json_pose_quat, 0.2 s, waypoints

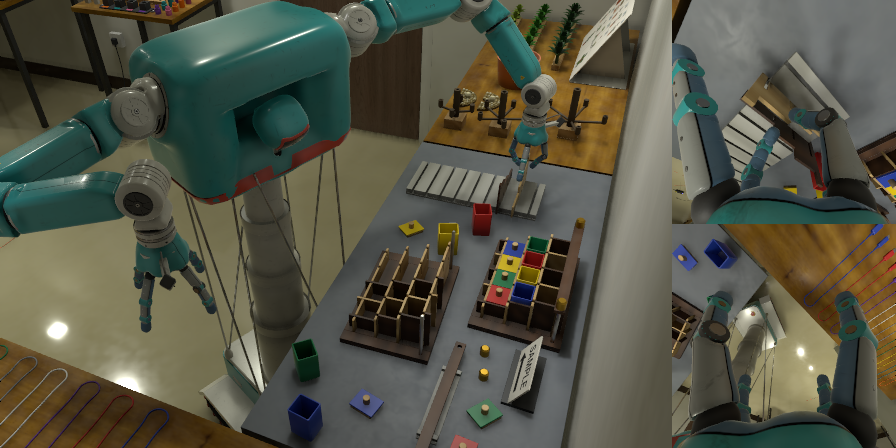R 328 -384 330, -1 -1 -100, -91 -41 1, 126, tips 0 -73 123, 72 0 123, 0 72 123, -72 0 123. L 305 649 100, -1 0 -100, 90 43 -1, 19, tips 0 16 123, 96 0 109, 0 -16 123, -96 0 109. Base. Camera 1079 -621 1045, -62 48 -62, 65 76 -5
{"right": {"position": [0.328, -0.384, 0.330], "rotation": [0.007, 0.841, -0.541, -0.001], "gripper": 0.126, "thumb": [0.000, -0.073, 0.123], "index": [0.072, 0.000, 0.123], "middle": [0.000, 0.072, 0.123], "ring": [-0.072, 0.000, 0.123]}, "left": {"position": [0.305, 0.649, 0.100], "rotation": [0.003, -0.534, -0.846, 0.005], "gripper": 0.019, "thumb": [0.000, 0.016, 0.123], "index": [0.096, 0.000, 0.109], "middle": [0.000, -0.016, 0.123], "ring": [-0.096, 0.000, 0.109]}, "base": [0.000, 0.000, 0.000]}

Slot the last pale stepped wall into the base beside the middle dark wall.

{"left": {"position": [0.305, 0.649, 0.085], "rotation": [0.003, -0.531, -0.847, 0.008], "index": [0.095, 0.000, 0.109]}}
